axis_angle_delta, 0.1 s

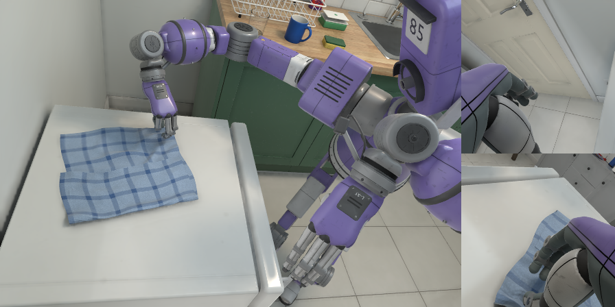R 378 -503 887, 0 2 -100, 36 93 2, 23, tips 16 30 123, 23 68 125, 6 67 124, -10 40 65. L 531 -34 1069, 0 0 -100, -100 0 0, 96, tips 15 12 123, 21 -106 124, 4 -106 125, -13 -107 122. Camera 872 -67 1510, -64 -29 -71, -59 77 23

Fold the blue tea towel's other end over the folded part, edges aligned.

right position: 0.0 0.0 -1.5; rotation: 0.18 -0.25 -0.95 0.1; gripper: 1.9; thumb: -0.1 0.0 0.0; index: 0.0 0.0 0.0; middle: 0.0 0.0 0.0
left position: 0.0 0.0 0.0
